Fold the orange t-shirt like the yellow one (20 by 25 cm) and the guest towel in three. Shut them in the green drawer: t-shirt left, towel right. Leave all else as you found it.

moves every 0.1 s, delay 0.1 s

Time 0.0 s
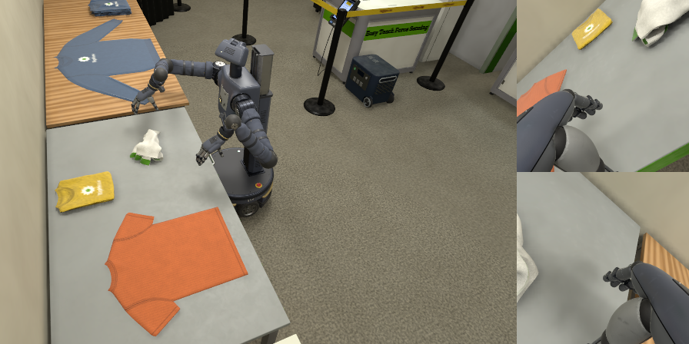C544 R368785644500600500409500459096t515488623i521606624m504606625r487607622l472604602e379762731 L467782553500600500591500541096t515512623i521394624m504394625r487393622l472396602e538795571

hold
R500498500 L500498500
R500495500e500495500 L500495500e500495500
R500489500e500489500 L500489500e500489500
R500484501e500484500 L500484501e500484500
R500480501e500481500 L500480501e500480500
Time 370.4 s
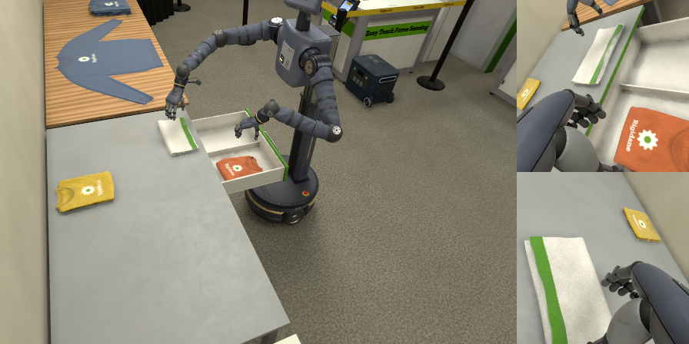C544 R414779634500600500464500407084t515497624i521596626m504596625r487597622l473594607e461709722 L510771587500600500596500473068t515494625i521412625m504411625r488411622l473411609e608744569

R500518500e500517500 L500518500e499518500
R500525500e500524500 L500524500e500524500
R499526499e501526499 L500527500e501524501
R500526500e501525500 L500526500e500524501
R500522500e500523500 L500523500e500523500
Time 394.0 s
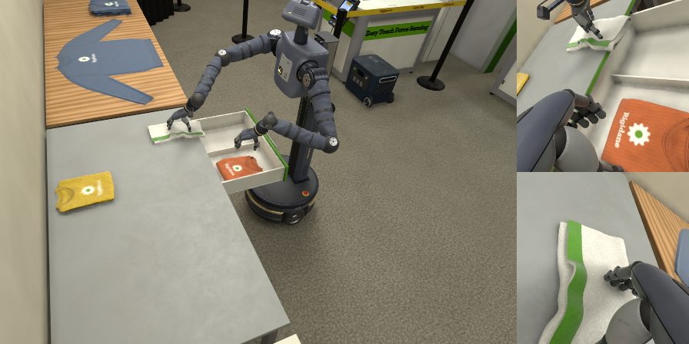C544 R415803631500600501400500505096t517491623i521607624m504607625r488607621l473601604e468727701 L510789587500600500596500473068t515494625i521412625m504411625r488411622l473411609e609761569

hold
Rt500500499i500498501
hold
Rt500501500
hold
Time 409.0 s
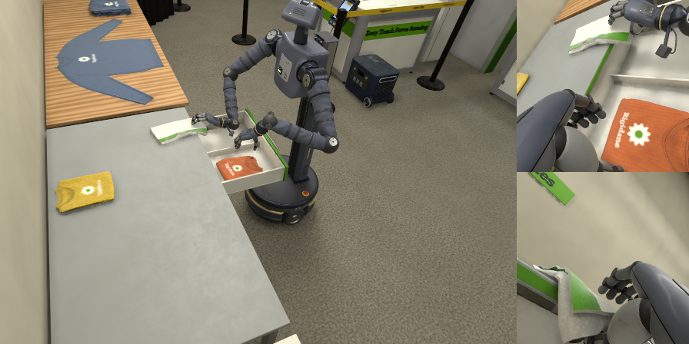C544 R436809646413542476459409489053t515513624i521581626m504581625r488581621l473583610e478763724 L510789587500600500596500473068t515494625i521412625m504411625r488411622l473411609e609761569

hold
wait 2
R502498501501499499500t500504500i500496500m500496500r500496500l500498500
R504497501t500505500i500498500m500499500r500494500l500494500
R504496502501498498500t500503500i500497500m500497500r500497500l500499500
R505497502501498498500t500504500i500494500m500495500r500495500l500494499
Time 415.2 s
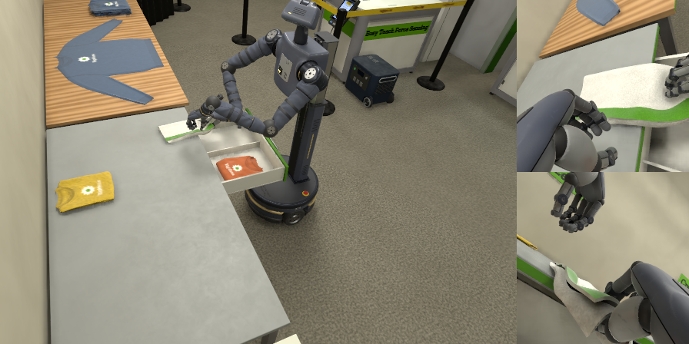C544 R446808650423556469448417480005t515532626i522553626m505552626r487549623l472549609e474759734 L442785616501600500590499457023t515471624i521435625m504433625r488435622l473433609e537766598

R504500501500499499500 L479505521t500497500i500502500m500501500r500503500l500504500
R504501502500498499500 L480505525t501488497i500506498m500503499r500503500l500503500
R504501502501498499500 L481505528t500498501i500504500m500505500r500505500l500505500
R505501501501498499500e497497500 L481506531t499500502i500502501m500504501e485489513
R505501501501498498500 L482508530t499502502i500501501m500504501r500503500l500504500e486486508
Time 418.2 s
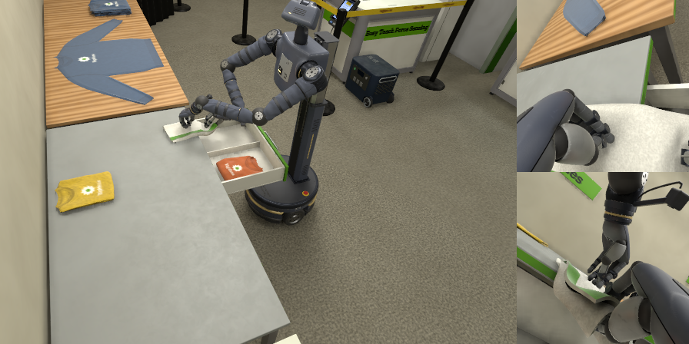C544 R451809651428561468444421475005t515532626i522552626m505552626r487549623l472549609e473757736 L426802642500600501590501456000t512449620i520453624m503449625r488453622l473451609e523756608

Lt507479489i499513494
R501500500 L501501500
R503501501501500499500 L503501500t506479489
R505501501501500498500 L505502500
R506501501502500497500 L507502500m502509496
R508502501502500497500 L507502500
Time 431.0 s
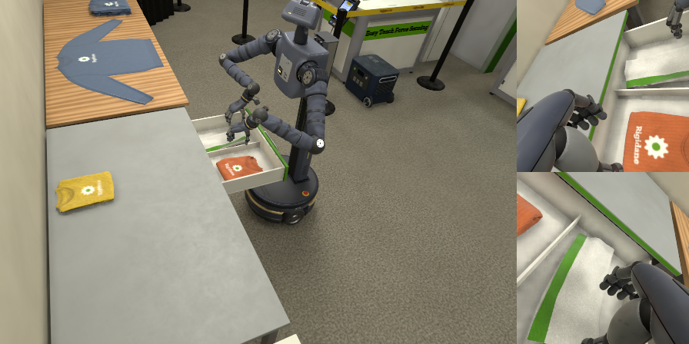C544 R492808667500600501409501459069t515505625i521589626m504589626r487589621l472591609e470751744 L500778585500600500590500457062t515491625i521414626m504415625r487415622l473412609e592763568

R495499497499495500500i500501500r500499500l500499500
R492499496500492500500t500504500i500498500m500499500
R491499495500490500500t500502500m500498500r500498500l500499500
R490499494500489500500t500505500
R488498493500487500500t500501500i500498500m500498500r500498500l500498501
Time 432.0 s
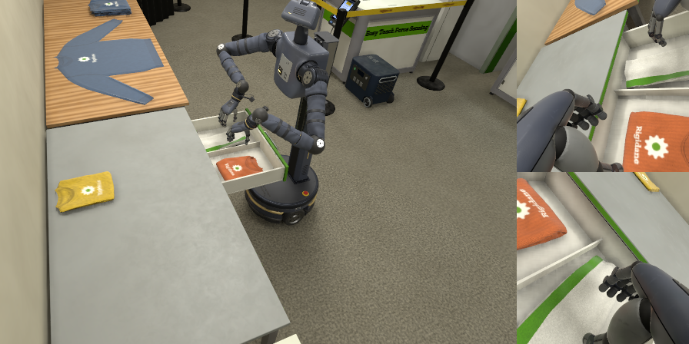C544 R482807660500600500431500427059t515511625i521585626m504585626r487585621l472587609e466740750 L500778585500600500590500457062t515491625i521414626m504415625r487415622l473412609e592763567

R487500492500485500500t500500499i500498500m500498500r500498500l500498500
R488500492500485500500t500503500
R488500492500485500500t499500500i500497500m500498500r500497500l500498500
R488500492499485500500t500503500i500498500m500498499r500498500e495484498
R489501492499485500500t500501500i500498500m500497500r500498500l500498500
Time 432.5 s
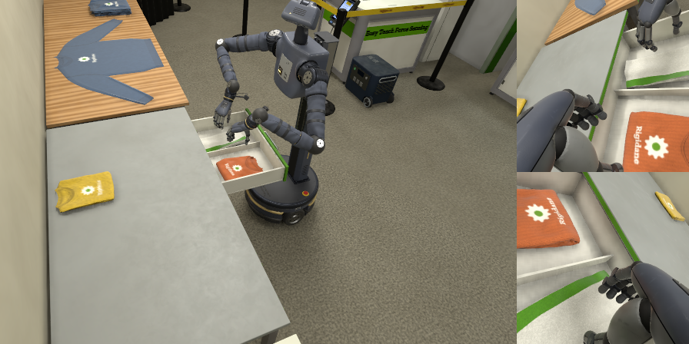C544 R475807656500600500454500411054t515513624i521582626m504582626r487582621l472584609e464733751 L500778585500600500590500457062t515491625i521414626m504415625r487415622l473412609e592763567

R489501492500485500500t500504500i500498500m500499500
R489501492500484500500t500501500i500498500m500498500r500498500l500498500
R490502493500484500500t500504500i500498500r500498500
R490503493500485499500t500499500i500499500m499500500r500498500l500498500
R490504493500485499500t500504500i500497500m500499500r500498500
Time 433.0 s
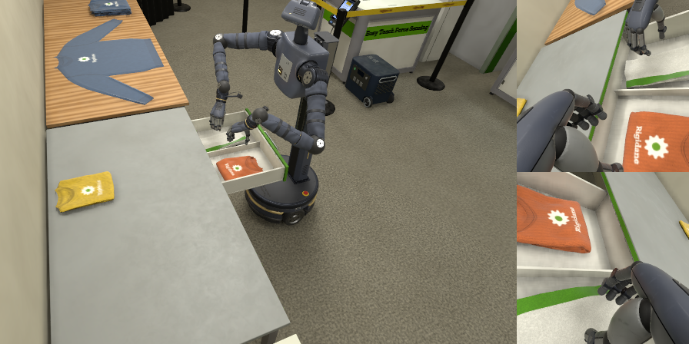C544 R469808652500600500482500402047t515517624i521579626m504579625r487580621l472582609e461724747 L500778585500600500590500457062t515491625i521414626m504415625r487415622l473412609e592763567

R489504492500485500500t500499500i500499500m500499500r500498500
R490504493500486500500t500504500i500498500m500498500l500499500e497480477
R491503494500488500500t500499500i500500499e499488482
R490504494500488501500e500501489 Le499501500
R489505492499486501500m500499500
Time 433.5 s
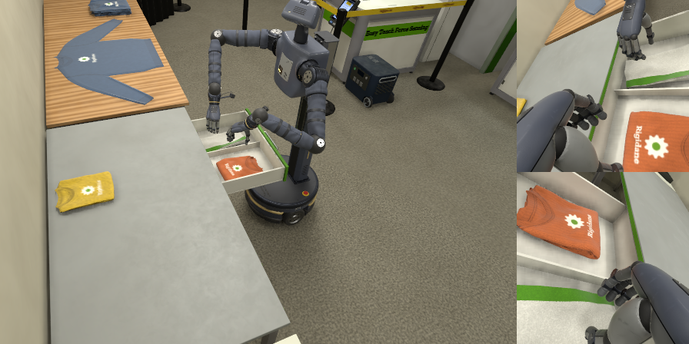C544 R464810648501600500504500400044t515519624i521577625m504578625r487578621l472580609e459714736 L500778585500600500590500457062t515491625i521414626m504415625r487415622l473412609e592762568

R490509492500485500500i500500501
R489513493500486499500
R491519493500487500500
R492523494499488500500
R493522494499490500500
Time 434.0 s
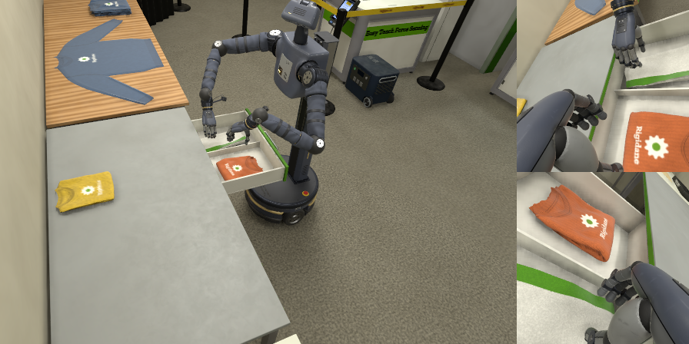C544 R458817644500600500531500405045t515517624i521577626m504577625r487578621l472580609e461729734 L500778585500600500590500457062t515491625i521414626m504415625r487415622l473412609e592763567

R494520496500492500500
R496513497500494501500
hold
R500501499
hold
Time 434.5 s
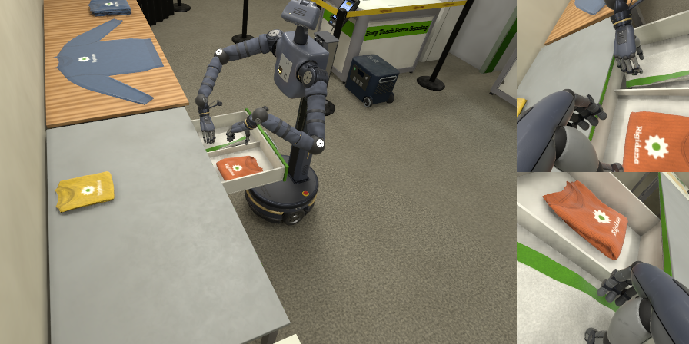C544 R456824642500600500541500409045t515517624i521577626m504577625r487578621l472580609e464739729 L500778585500600500590500457062t515491625i521414626m504415625r487415622l473412609e592763568

R500500500
R500501500t500499500i500501500m500501500
R500504500
R500508500t500498500i500502500m500502500r500502500l500502500
R500512500
R500514500t500497500i500502500m500502500r500503500l500502500
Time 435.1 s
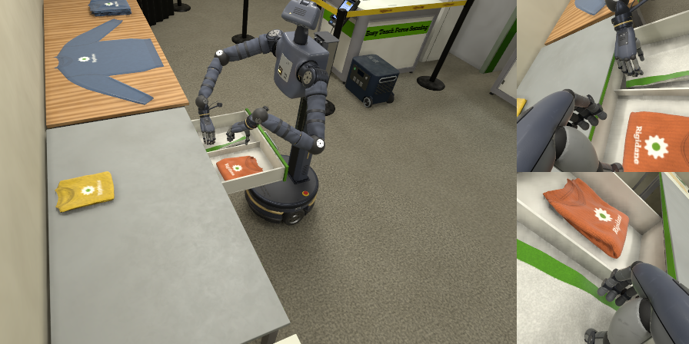C544 R456827642500600500541500409048t515516624i521578626m504578625r487579621l472581609e465740729 L500778585500600500590500457062t515491625i521414626m504415625r487415622l473412609e592763568

R500514500t500498500
R500512500t500498500i500502500m500502500l500502500e503506495
R501510500r500501500
R500507499
R500504500500501500500
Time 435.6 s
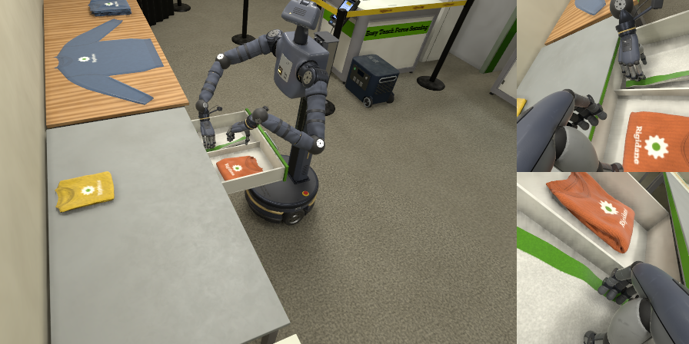C544 R456833642500600500541500409052t515513624i521581626m504581625r487581621l472583609e467745726 L500778585500600500590500457062t515491625i521414626m504415625r487415622l473412609e592763568

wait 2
Ri500500499
R500501500
Rt500499500
R500502500i500501500
R500502500
R500502500
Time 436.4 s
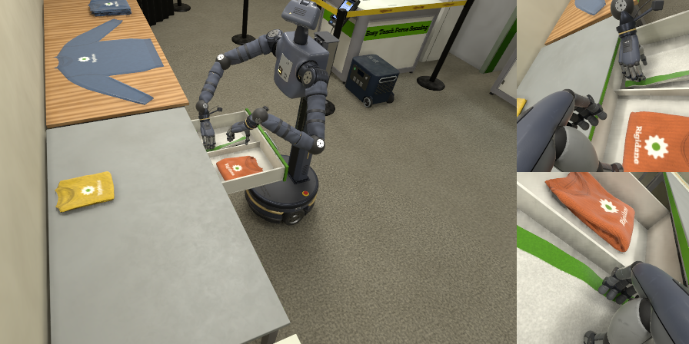C544 R456834642500600500540500408052t515513624i521581625m504581625r487581621l472584609e467745726 L500778585500600500590500457062t515491625i521414626m504415625r487415622l473412609e592763568

R500502500
R500502501t501495500i500504501m500504500r500503500l501503500
R500502503t501494500m500505500
R500502505t501491500i499507500m500508500r500505500l500504500
R501502505t500492500i499506500m500507500r500504500l500503500
R501502506t500490499i500509499m500509500r500505500l500504499
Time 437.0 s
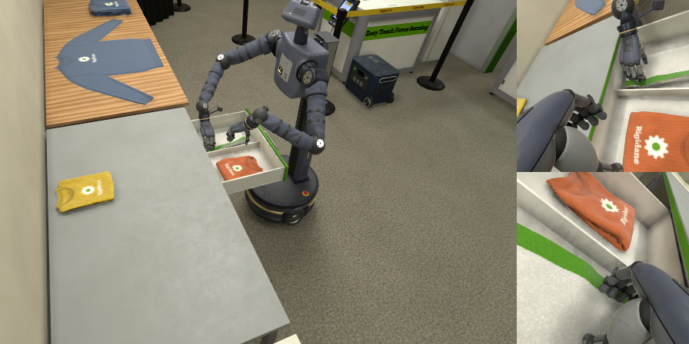C544 R456834643500600500540500408062t515509624i520585626m504586625r487585621l472588609e467746727 L500778585500600500590500457062t515491625i521414626m504415625r487415622l473412609e592763568

R500502506t500491499
R500502506t500489499i501509499m501508500r500506500l500504498
R501502505r500505500
R501502506t500490500i501508500m501507500r500507500l500505498
R501502506r500504500
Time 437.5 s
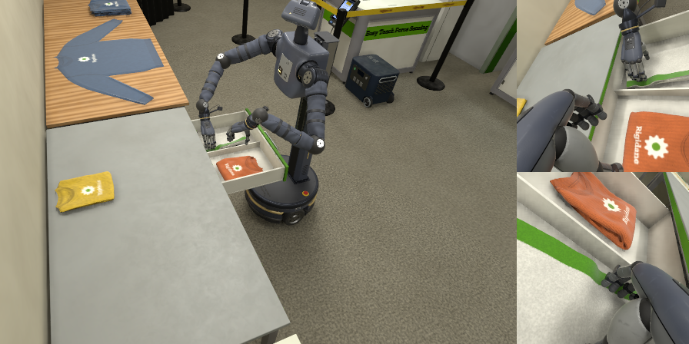C544 R456834645500600499540499408084t515497624i521596625m504596625r487594621l473591609e467746729 L500778585500600500590500457062t515491625i521414626m504415625r487415622l473412609e592763568

R500502506t500493499i500507499m500507500r500504500l499507497
R501502505
R501502506t501495499i500506499m500506500r501505500l499506497
R501502506i501504500
R500502505t500501500i501501500m500502500
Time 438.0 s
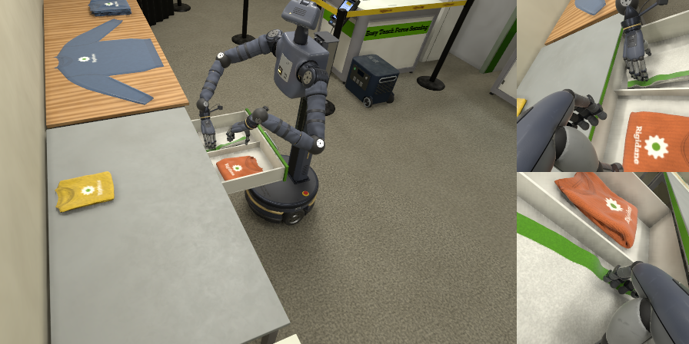C544 R456835648500600499540499408096t515487623i521606624m504605625r488602621l472598606e467745732 L500778585500600500590500457062t515491625i521414626m504415625r487415622l473412609e592763568

Rt500505502i501498501m500499501r500501500
Rt500505502i500497501m500497501l500502499
Rt500505501i500501500m500500501r500498500l500501500
Rt500509502i500496501m500498500r500496500
Rt500515503i500492503m500495501
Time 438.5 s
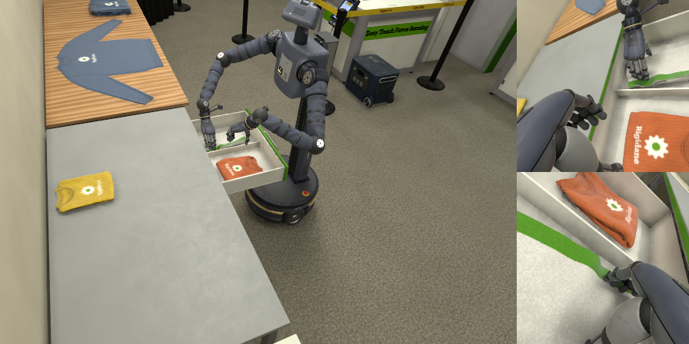C544 R456835649500600499540499408096t515492624i521605624m504607625r488602621l472599605e467746733 L500778585500600500590500457062t515491625i521414626m504415625r487415622l473412609e592763568

Rt500521503i500489503m500493501
Rt500518501i500491502m500494501
Rt500510500
Rt500501499i500496501r500499500l500499500
Rt500495499i500499500m500499500r500498500l500498501
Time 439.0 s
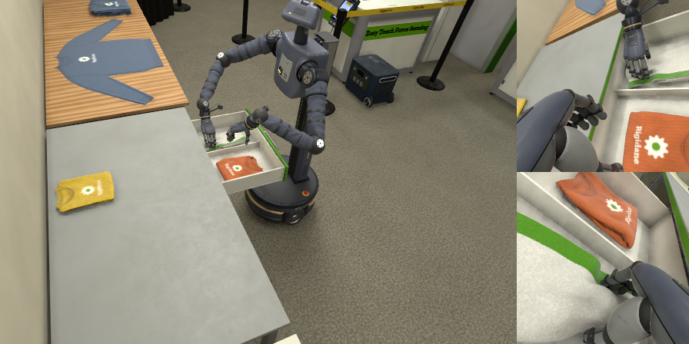C544 R456834648500600499540499408068t515515627i521596627m504600626r488600621l472599605e467746733 L500778585500600500590500457062t515491625i521414626m504415625r487415622l473412609e592763568

Rt500492499i500501500
Rt500491499m500501500r500498500
Rt500493499i500502499
Rt500494499i500502499
Rt500495499
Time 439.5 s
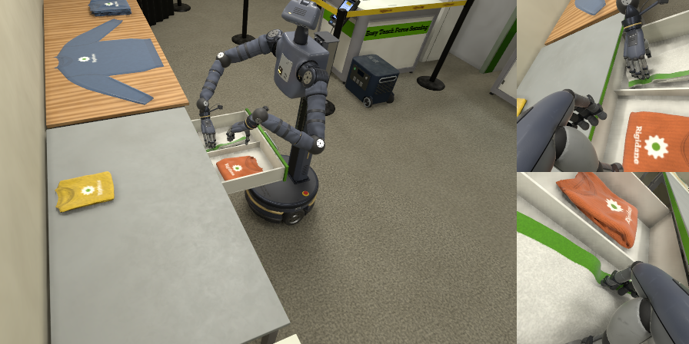C544 R456834649500600499540499408079t515505626i521596627m504601626r488598621l472597606e467746733 L500778585500600500590500457062t515491625i521414626m504415625r487415622l473412609e592763568

R500497501t500496500i500503499
R501490501t500495500i500505499r500501500l500501499
R501484501501501500500t500494499i500506498m500499499r500503500l500502499
R501480501501503500500i500506498m500500499r500502500
R502479501501506500500i500501499m500498500
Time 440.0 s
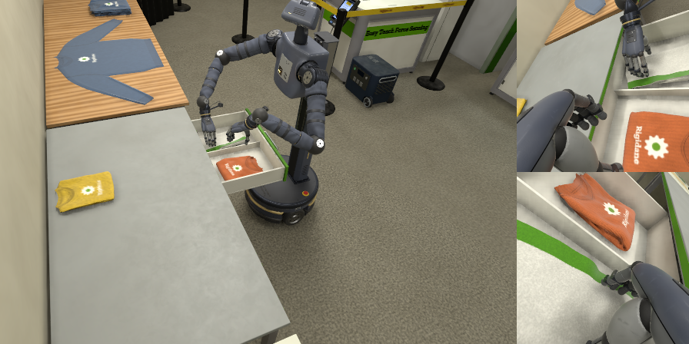C544 R457830649500600500539500408088t515496625i521598626m504600625r488599621l472599605e465743735 L500778585500600500590500457062t515491625i521414626m504415625r487415622l473412609e592763568

R504481501500508500500t500501500i500501499m500497500r500498500l500499500
R504484503500511500500t500501500i500502499l500499501e493476509
R505486504501514500500t500502500m500498500r500498500l500501500
R505489504501516500500l500499501
R506491504500516500500t500503500i501508498
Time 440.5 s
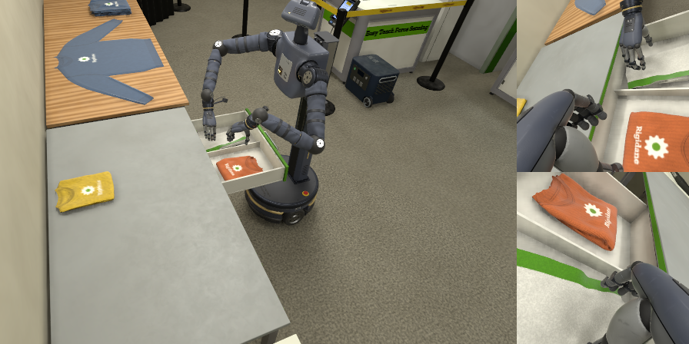C544 R459821650500600501520501402084t515497624i520595627m504597625r488597621l472600605e462731739 L500778585500600500590500457062t515491625i521414626m504415625r487415622l473412609e592763568

R506493504500515500500t500507501i500505499m500498500e495472495
R507494504500515500500t500499500i500503498m500499500e498486502
R508495504500515499500t500498500i500499499e502507515
R506496504500515500500i500497499
R504497505500516500500i500497500
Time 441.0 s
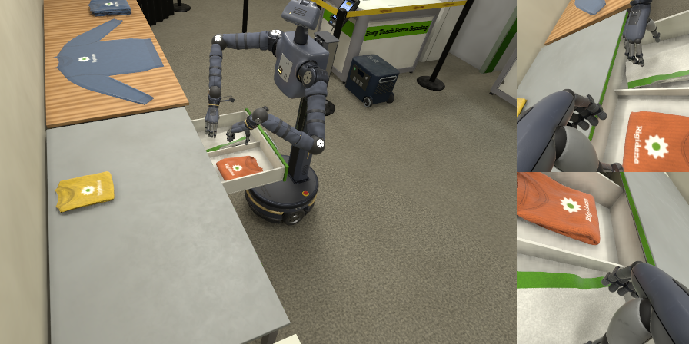C544 R462817652500600501493501400084t515499625i521599625m504596625r488597621l472598606e460722740 L500778585500600500590500457062t515491625i521414626m504415625r487415622l473412609e592763568

R504496504500516500500
R505496504500516500500
R506497504500516501500
R506498504500516501500
R506498504500516500500
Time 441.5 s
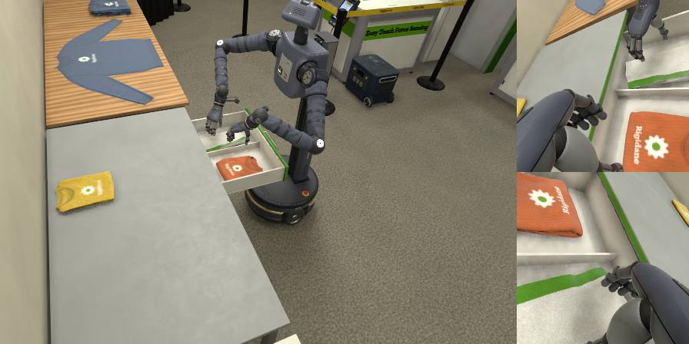C544 R465816655500600501464501407083t515498625i521596625m504596625r488597621l472598606e464734750 L500778585500600500590500457062t515491625i521414626m504415625r487415622l473412609e592763568

R505498504500516500500
R505499504500516500500
R506499504500515500500
R506499504500514500500
R505499503500512500500e502507497
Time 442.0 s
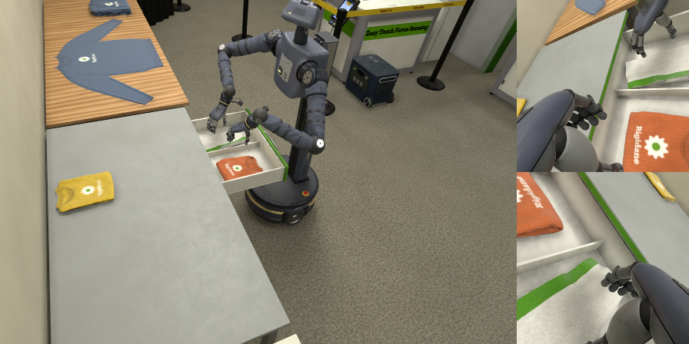C544 R468815657500600500439500421083t515498625i521596625m504596625r488597621l472598606e467742753 L500778585500600500590500457062t515491625i521414626m504415625r487415622l473412609e592763568

R503500502500509501500e501504496
R503500501501507501500
R502500501501505500500
R501500500
hold
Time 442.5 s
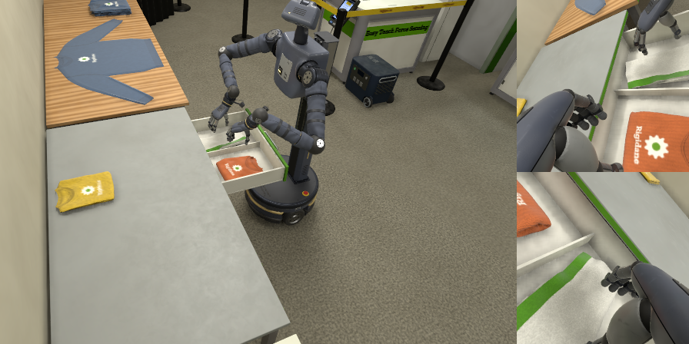C544 R469815658500600501428500430083t515498625i521596625m504596625r488597621l472598606e468745751 L500778585500600500590500457062t515491625i521414626m504415625r487415622l473412609e592763568

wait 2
R497503500500502500500
R494507500499504500500t500499500
R491511500499506500500
R490513500500508500500
R490516500500508500500
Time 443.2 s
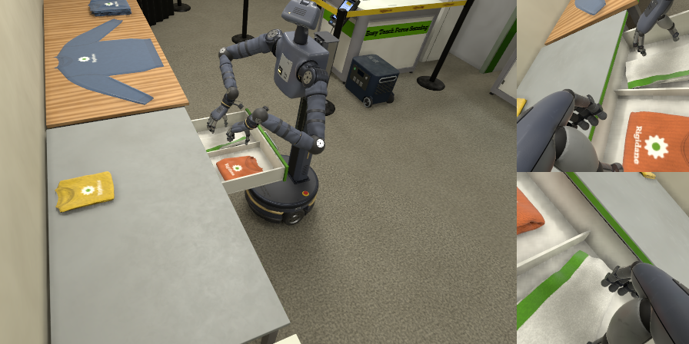C544 R467817658500600500425500434083t515497625i521596625m504596625r488597621l472598606e469747751 L500778585500600500590500457062t515491625i521414626m504415625r487415622l473412609e592763568

R491517499500507500500
R492518499500506500500
R493517499500505500500
R496518500500503500500
R497517500499503500500e503506495
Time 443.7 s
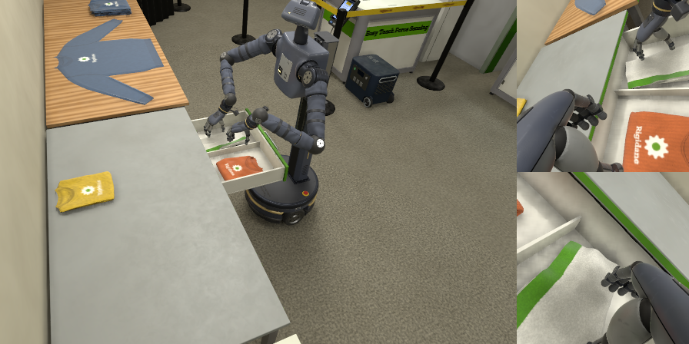C544 R462826657500600500417500444084t515497625i521596626m504596625r488597621l472598606e472752748 L500778585500600500590500457062t515491625i521414626m504415625r487415622l473412609e592763568

R498515501
R498510500
R500506500
hold
hold
